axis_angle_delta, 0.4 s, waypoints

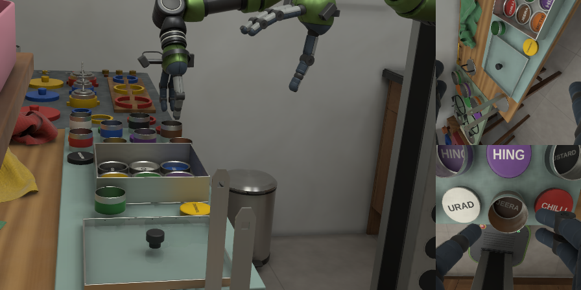R 544 12 92, -1 0 -100, 26 -97 0, 57, tips 0 -38 145, 12 36 147, -12 36 147. L 370 361 286, 63 30 -72, -65 -31 -69, 126, tips 0 75 145, 12 -74 147, -12 -74 147. Base. Camera 553 1446 457, -8 -95 -30, -100 7 7

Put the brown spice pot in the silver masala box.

right position: 0.0 0.1 -3.5; rotation: 0.37 -0.80 -0.47 0.8; gripper: 5.7; thumb: 0.0 0.0 0.0; index: 0.0 0.0 0.0; middle: 0.0 0.0 0.0
left position: 0.0 0.0 0.0; rotation: -0.08 0.67 -0.73 0.1
